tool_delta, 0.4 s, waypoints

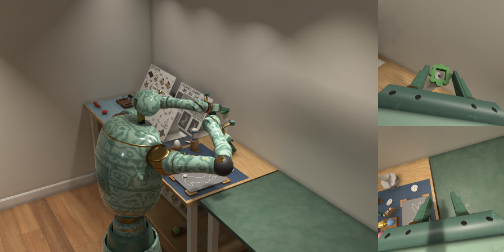R 219 1056 1958, 52 79 32, 51 1 -86, 46. L 222 1064 2471, 79 33 52, 61 -32 -72, 56. Base. Camera 1368, 0 43 90, 100 0 0

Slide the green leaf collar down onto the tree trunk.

R500500500 L499501502504494504490 B500500500
